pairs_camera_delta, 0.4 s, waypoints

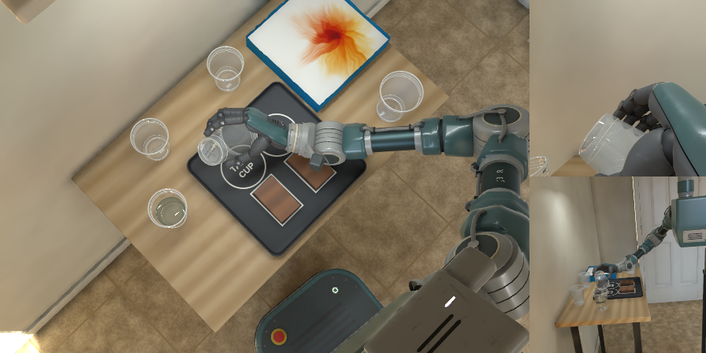R -89 -62 1144, -88 42 24, -48 -79 -39, 62, tips 15 6 124, 21 84 125, 4 83 126, -13 79 121, -27 88 109. Base. Camera 1224, 1 -23 -97

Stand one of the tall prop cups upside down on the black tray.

position x=+5 y=+27 z=+1 rotation rx=-28.2 ry=-1.4 rz=+0.3 grip=-15 thumb thumb_x=+0 thumb_y=+5 thumb_z=+0 index index_x=+0 index_y=-3 index_z=+0 middle middle_x=+0 middle_y=-1 middle_z=+0 ring ring_x=+0 ring_y=-1 ring_z=+0 little little_x=+0 little_y=+2 little_z=-1 | base forward=+0 left=+0 turn_left=+0.0
